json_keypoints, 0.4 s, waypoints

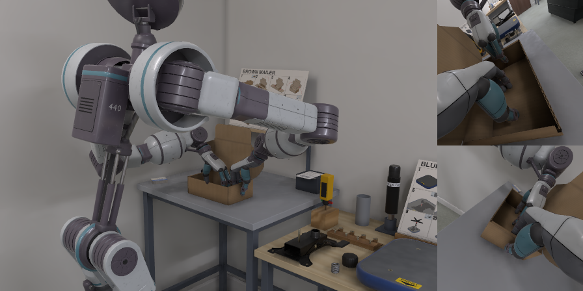R 646 147 47, 3 4 -100, -3 100 4, 0, tips 22 46 153, 25 72 152, 9 56 74. L 649 302 23, 0 0 -100, -22 98 0, 62, tips 21 -17 154, 30 -100 155, 6 -99 155. Base. Camera -732 -1121 637, 69 70 -21, 71 -70 0
{"right": {"points": [642.7, 141.2, 166.3, 646.2, 136.6, 46.1, 645.6, 156.6, 47.0], "thumb": [22.1, 45.8, 153.0], "index": [24.5, 71.9, 152.0], "middle": [9.0, 56.0, 73.6]}, "left": {"points": [648.5, 302.2, 143.1, 639.5, 342.5, 23.1, 657.6, 262.1, 23.1], "thumb": [20.7, -16.8, 153.6], "index": [30.0, -100.0, 154.8], "middle": [5.9, -99.4, 154.6]}, "base": [0.0, 0.0, 0.000]}

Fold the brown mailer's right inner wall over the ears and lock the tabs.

{"right": {"points": [643.7, 129.5, 148.0, 644.4, 136.4, 27.8, 643.6, 156.2, 30.6], "thumb": [21.9, 43.8, 152.7], "index": [24.5, 74.0, 152.6], "middle": [9.1, 55.9, 74.7]}, "left": {"points": [649.4, 303.2, 122.3, 640.4, 344.1, 2.4, 657.8, 262.3, 2.3], "thumb": [19.5, -16.8, 153.1], "index": [31.0, -101.0, 155.8], "middle": [5.6, -100.5, 154.5]}, "base": [0.0, -0.1, 0.000]}
